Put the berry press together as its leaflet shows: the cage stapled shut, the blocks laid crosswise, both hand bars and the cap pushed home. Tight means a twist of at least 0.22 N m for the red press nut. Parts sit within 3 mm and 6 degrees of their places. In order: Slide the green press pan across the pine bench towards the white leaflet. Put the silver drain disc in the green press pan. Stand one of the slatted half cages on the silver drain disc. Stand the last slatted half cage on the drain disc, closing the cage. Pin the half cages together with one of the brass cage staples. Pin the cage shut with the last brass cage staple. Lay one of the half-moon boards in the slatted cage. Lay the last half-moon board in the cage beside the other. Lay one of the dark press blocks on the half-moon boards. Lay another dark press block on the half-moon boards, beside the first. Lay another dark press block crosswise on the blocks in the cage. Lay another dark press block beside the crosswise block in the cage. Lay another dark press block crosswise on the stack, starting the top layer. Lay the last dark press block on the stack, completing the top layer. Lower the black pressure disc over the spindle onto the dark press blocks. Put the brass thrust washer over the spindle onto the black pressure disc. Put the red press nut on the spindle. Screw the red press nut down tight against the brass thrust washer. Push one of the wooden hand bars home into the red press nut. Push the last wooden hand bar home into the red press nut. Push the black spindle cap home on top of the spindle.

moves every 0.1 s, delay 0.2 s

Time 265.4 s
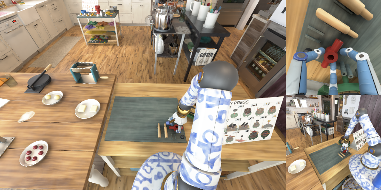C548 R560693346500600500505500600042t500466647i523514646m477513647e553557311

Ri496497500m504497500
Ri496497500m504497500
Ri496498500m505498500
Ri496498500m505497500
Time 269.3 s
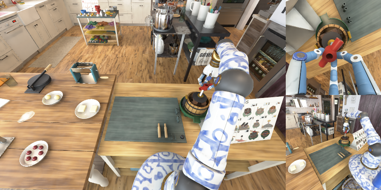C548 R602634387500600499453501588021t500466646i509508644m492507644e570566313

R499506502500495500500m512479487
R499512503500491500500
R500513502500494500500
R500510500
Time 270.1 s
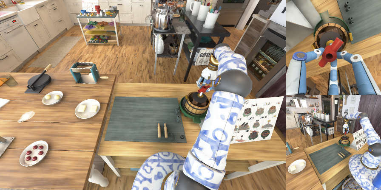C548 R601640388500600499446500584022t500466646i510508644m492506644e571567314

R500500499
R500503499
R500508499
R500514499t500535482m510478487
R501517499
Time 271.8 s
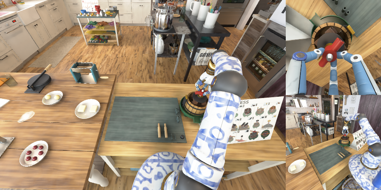C548 R603649389500600499489501599022t500467645i510508644m491506644e570570316

R504500498500526500500
R503500498500517500500
R502500498500509500500t500535482i486474484m510479488
hold
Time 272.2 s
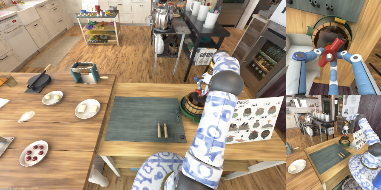C548 R604649388499600499538501592022t500467645i510508644m491506644e569570318

hold
Rt500515494i498490495m499495497
Rt500471501i508504499m492505499
Rt500473501i511506502m489506502
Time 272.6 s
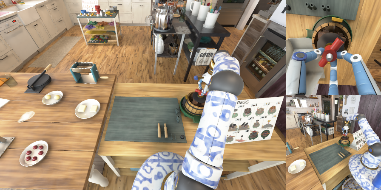C548 R605649388499600499545501589022t500467645i510508644m491506644e569570317

Rt500472500i513507503m488507503
R500500500t500485498i516509504m485509504
Rt500496500i517509503m484509503
Rt500502501i517509502m483509503
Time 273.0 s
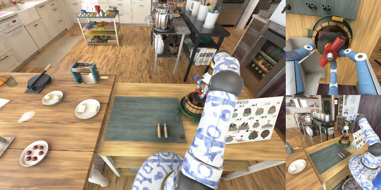C548 R605649388499600499545501589058t500438646i522514646m480512646e569570318

Rt500504501i517508500m483509501
Ri516508499m485509500
Ri514507498m486508498
Rm489506498
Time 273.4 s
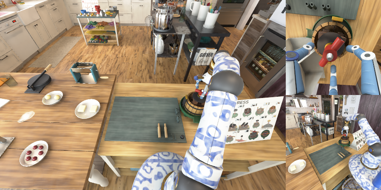C548 R605649388499600499545501589089t500438647i542525648m460523649e569570318

hold
R499500501t500502500i500500499m498501499
R492500507501500500500i499500500
R485501514501500499500
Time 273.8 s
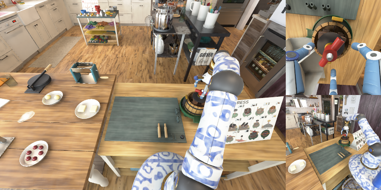C548 R605649388499600499545501589106t500438647i553530647m447530647e569570318

R481501518
R481500518
R488500508
R495499497
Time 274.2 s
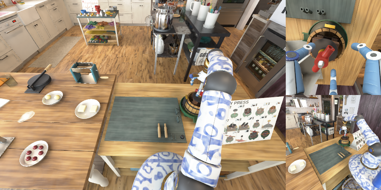C548 R598649394500600500545500589104t500440647i552530647m448530647e566572320

R499499488
R501499483
R503499483
R504499483
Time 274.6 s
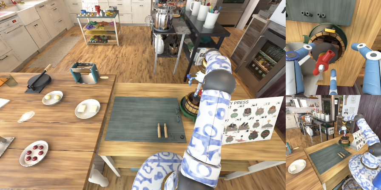C548 R596649392500600500545500589104t500440647i552530647m448530647e564571320

R501500477
R495500471
R486499472
R477499478
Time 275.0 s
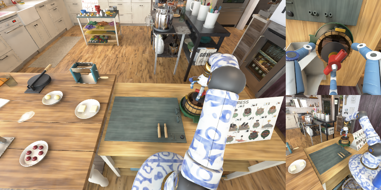C548 R596649383500600500545499589104t500440647i552530647m448531647e564563314

R470500490m500498500
R468500501m501497500
R471500513
R477500522m503498500
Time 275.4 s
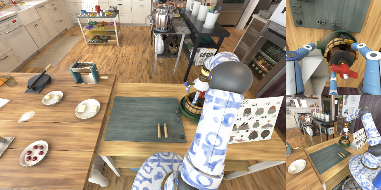C548 R586649376501600501545499589105t500440647i552530647m446531646e558554307

R489501529
R500501532m504500501
R512501529m503502501
R522501523
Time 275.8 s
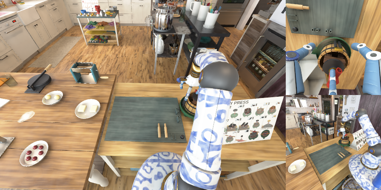C548 R579649386500600499546500589103t500440647i552530647m448527646e555558312

R530501512m500503500
R533501500m499503500
R530500488501500500500m497503500
R524500479
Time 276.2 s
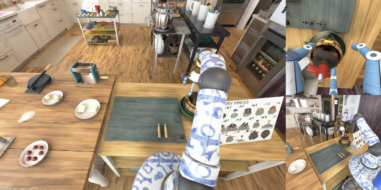C548 R589650394500600499545501589102t500440647i552530647m452529647e560568320

R513500471m496501499
R502499468m496500499
R489499470m496499499
R479500476m497498500e491479481
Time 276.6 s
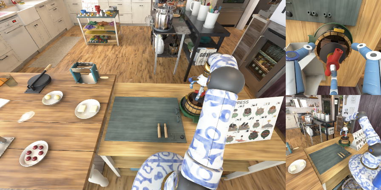C548 R597650384500600500545500589104t500440647i552530647m449533647e564564315

R471500487m499497500
R468499498m501496500
R470500510
R475500520m503497500
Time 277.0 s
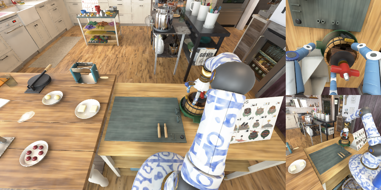C548 R587650376500600501545499589107t500440647i552530647m444532646e560555307

R486501528m504499501
R497500532m505500501
R509501530
R520501525m503502500
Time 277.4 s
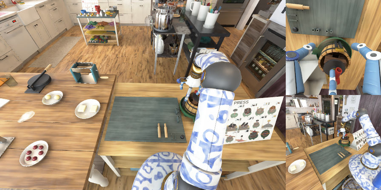C548 R578650385500600500546500589104t500440647i552530647m446527646e556558311

R528501515m501503500
R532501504m500503500
R531500491m498503500
R526500481
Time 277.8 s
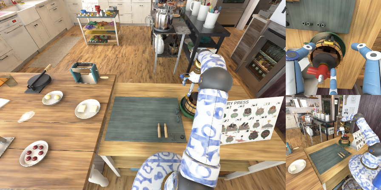C548 R587650394500600500546500589102t500440647i552530647m451529647e560568319

R516500472m496501500
R506500468
R493499470m496499499
R482499474
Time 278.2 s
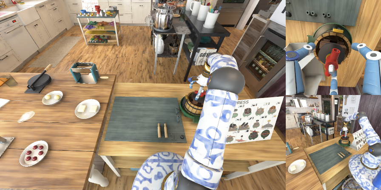C548 R596651385500600500545500589104t500440647i552530647m450532647e565565315

R473500483
R469500494m500497500
R469500507
R473500518m503497501
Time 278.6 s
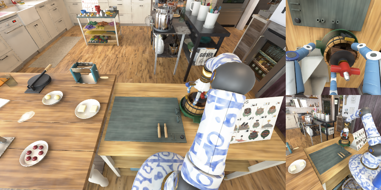C548 R588651376500600501545499589106t500440647i552530647m445532646e560555307

R482500527m504498501
R493501531m505499501
R506501530
R517501527m503502500
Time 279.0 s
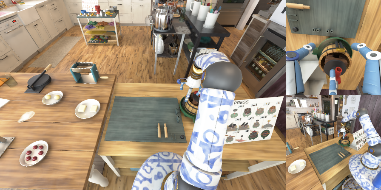C548 R578651384500600500546500589104t500440647i552530647m446528647e556557311

R527501518
R532501507m500503500
R531500494
R527500484m497502500
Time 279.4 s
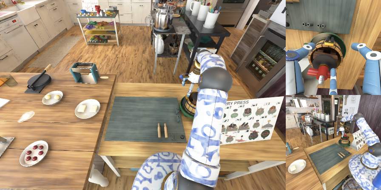C548 R587651394500600500546500589102t500440647i552530647m451528647e560568319

R519500475
R509500469m496501499
R496499469m496500499
R485499472
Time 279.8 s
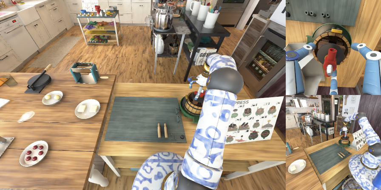C548 R596651386500600500545500589103t500440647i552530647m450532647e565566316

R475500481m498498500
R469500491m500497500
R468500503m501496501
R472500515m503497501
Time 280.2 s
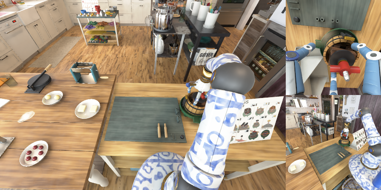C548 R589652376500600501545499589106t500440647i552530647m445532646e561556308

R480500525m504498501
R490500530m505499501
R503501531m504500500
R514501528m503501500
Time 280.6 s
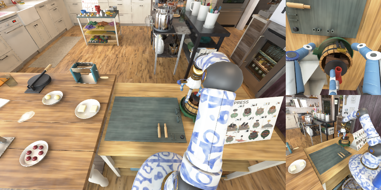C548 R579651383500600500546500589105t500440647i552530647m446528647e556557310

R521501519
R524501510m500503500
R521500503
R516501498m498503500
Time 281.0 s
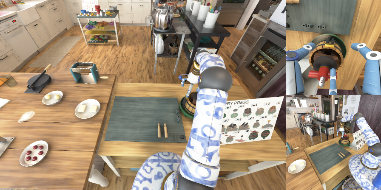C548 R585652394500600500546500589102t500440647i552530647m450528647e559567319

R511500497
R507500497m497502499
R504500498m496501499
hold
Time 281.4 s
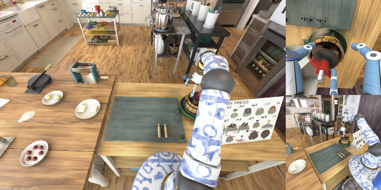C548 R591652393500600500545500589103t500440647i552530647m451530647e563569320

Rm496500500
hold
hold
R503500498m497499500
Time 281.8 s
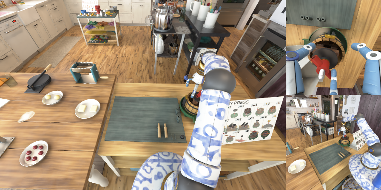C548 R592652393500600500545500589104t500440647i552530647m449531646e563569319

R506500496
R507500494
R507499494m498499500
R506499493
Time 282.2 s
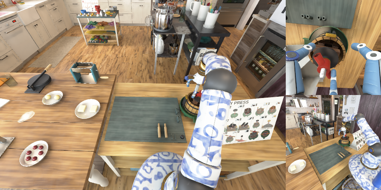C548 R593652392500600500545500589104t500440647i552530647m448531647e564569319

R505500492m497498500
R505500492
R504500492
hold
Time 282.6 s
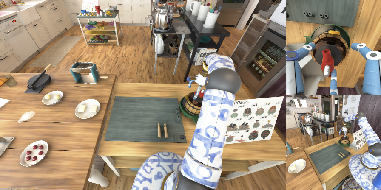C548 R595652389500600500545500589104t500440647i552530647m449531647e565567317

R501500497m495496499
hold
Rm494495499
hold
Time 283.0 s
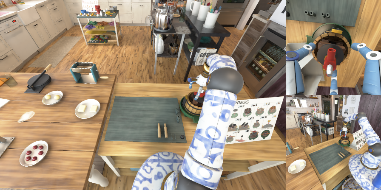C548 R596652387500600500545500589104t500440647i552530647m450532647e565566316

Rm493495500
Rm493494500
hold
hold
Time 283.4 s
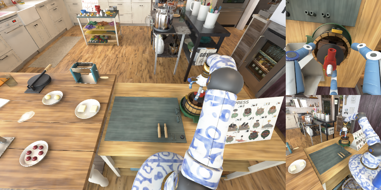C548 R596652387500600500545500589104t500440647i552530647m449532646e565566316

Rm494494499
hold
R501500496
R501499495
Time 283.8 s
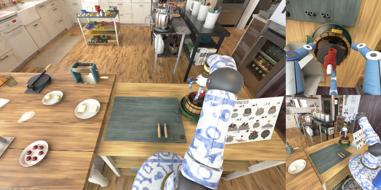C548 R596652387500600500545500589104t500440647i552530647m448531647e565566316

R501499496m494494500
hold
hold
hold
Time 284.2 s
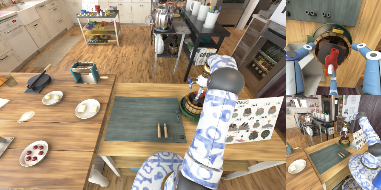C548 R596652387500600500544500590104t500440647i552530647m448531647e565565315

Rm494493499
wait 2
R501497502t500504500i497498500m501495500
R500492506t500509500i492495500m507494500
R500480505t500511500i490494500m511494500
R500468502t500508500i490494500m512495500
R500459501t500505500i490494500m511495500
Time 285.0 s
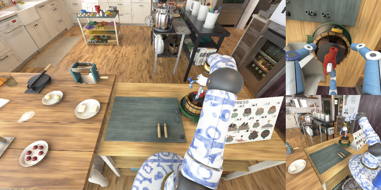C548 R596650388500600500545500589097t500444647i549528647m449527646e565566316

R499456499500498501500t500504500i490494500m511494500
R490469490500490503500t500507500i490494500m510494500
R480487479501481505500t500511500i490494500m510494500
R473506471502475507500t500512500i495497500m505497500
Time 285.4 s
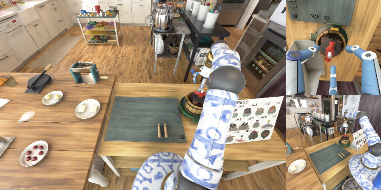C548 R596634389500600501544500590072t500453647i537521647m463521647e564563314

R469521467502471508500t500512500i495497500m504498500
R469528466502470508500t500503499i495497499m505498499
R469529466503470508500t500511496i482490493m518490493
R469529466505470508500t500502499i498499499m502499499
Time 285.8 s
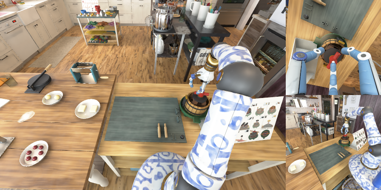C548 R585635377490599502510499600049t500467647i528516647m472516646e563552303

R469529465506470509500t500511497i489494496m510494496
R469528465506471509500t500498502i508504503m493504503
R470528466507471508500i507504503
R470529466509471508500
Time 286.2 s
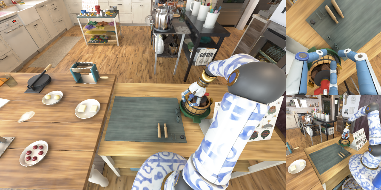C548 R571648362478597502465490593030t500474644i518511644m481511644e563547294

R470529465510471509500t500498501
R470529465510471508500
R470529466511472508500e523507495
R469529466512473508500m499500501
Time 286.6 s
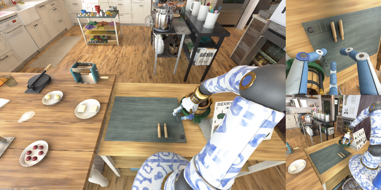C548 R556661347465594502431473566040t500472646i525514647m476514646e567545289

R472528466513474508500
R476523472511478507500
R482517479509483505500
R488512486506489503500
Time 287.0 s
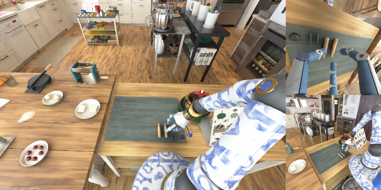C548 R542674331453588502415455526042t500471647i525514647m475514647e578550287

R492508490504493502500
R495504494502496502500
R498502498501498501500
R499501499
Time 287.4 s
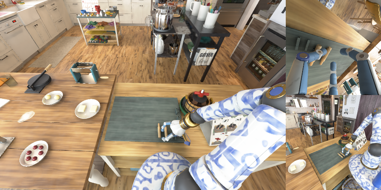C548 R536680324448586501415448505042t500471647i525514647m475514647e586556288

hold
hold
R500506500
R500513499
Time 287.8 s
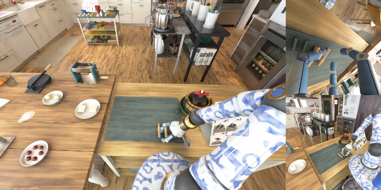C548 R535681324447585501415447502042t500471647i525514647m475514647e587556288

R500519499
R499522500499500500500
R500516506
R500508511
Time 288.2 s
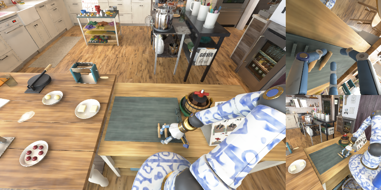C548 R535687323447585501415447503042t500471647i525514647m475514647e590561291

R500502514
R500500516
R501500517
R501500516
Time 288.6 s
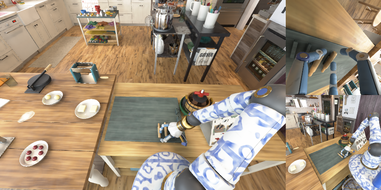C548 R535691328447585500415447503042t500471647i525514647m475514647e591566297

R500500509
R500500503
hold
R500498500
